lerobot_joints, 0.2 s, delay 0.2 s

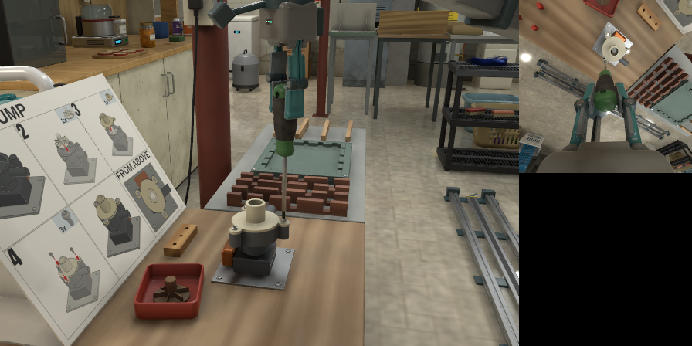R joints -27 106 200 200 0 -106 169, 782 381 261, 0 0 -100, 62 -78 0, 32. Torso joints 514. Base. Camera 678 1035 407, 20 -92 -35, -98 -21 0
{"j1.pos": -27.4, "j2.pos": 106.5, "j3.pos": 200.4, "j4.pos": 200.4, "j5.pos": 0.2, "j6.pos": -106.4, "j7.pos": 169.2, "grip.pos": 33, "t1.pos": 514.4, "forward.pos": 0.0, "left.pos": 0.0, "turn_left.pos": 0.0}

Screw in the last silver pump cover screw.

{"j1.pos": -27.5, "j2.pos": 106.8, "j3.pos": 201.7, "j4.pos": 201.7, "j5.pos": 0.0, "j6.pos": -106.9, "j7.pos": 150.5, "grip.pos": 0, "t1.pos": 514.3, "forward.pos": 0.0, "left.pos": -0.2, "turn_left.pos": 0.0}
